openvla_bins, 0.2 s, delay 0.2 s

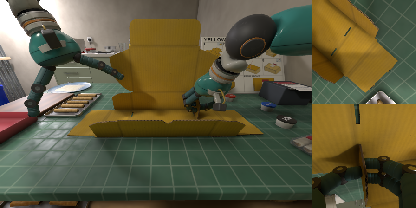R 134 16 404, -14 57 81, -99 -11 -9, 0, tips 0 -10 126, 12 5 131, -12 5 129. L -179 -19 303, 34 86 37, -77 48 -41, 126, tips 0 102 125, 12 -101 129, -12 -102 129. Base. Head 0 26. Camera 217, 0 -90 -43

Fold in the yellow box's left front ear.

128 128 128 128 128 128 0 128 128 128 128 128 128 128 128 128 129 137 142 89 97 74 255 128 128 128 128 128 128 128 128 128 128 128 128 128 128
